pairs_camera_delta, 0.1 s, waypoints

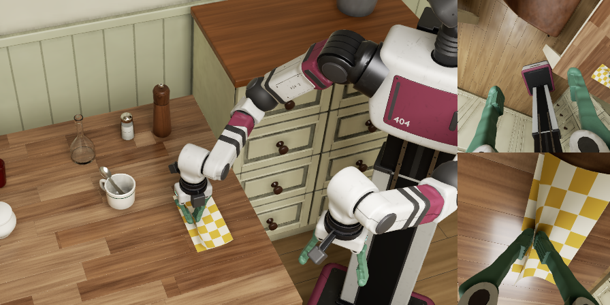R -93 166 1974, -4 71 70, 93 -23 29, 2. L 196 213 1426, -5 71 70, -91 -31 26, 100. Camera 1532, 5 -71 -70

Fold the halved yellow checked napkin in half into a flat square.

R: position x=+1 y=-2 z=+0 rotation rx=-0.2 ry=-0.5 rz=+0.3 grip=+2 | L: position x=+1 y=+0 z=+0
